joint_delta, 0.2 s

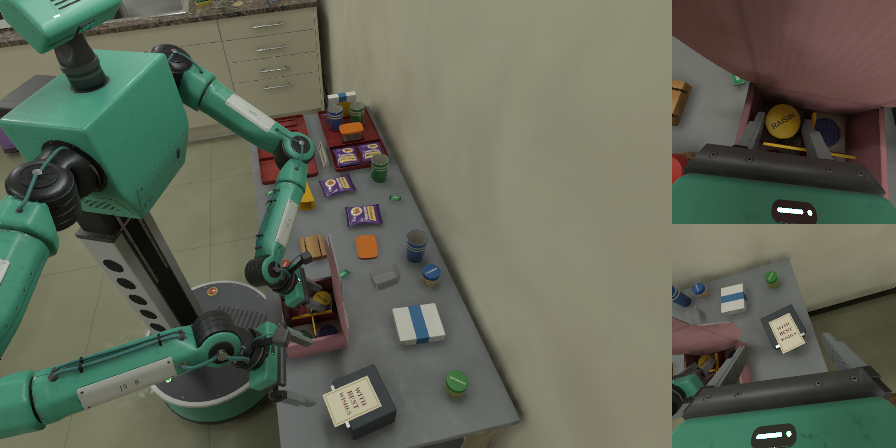R joints 70 76 -82 114 61 -45 -150, 608 -384 263, 61 19 -77, 30 -95 0, 110. L joints 59 -2 -100 82 26 -95 -64, 542 -94 59, 55 26 -80, 41 -91 -1, 55. Torso joints 761. Base. Camera 778 -699 1045, -19 66 -73, 97 22 -5

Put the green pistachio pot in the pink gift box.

R500500500500500500500500 L531506518544527463498500 B500500500
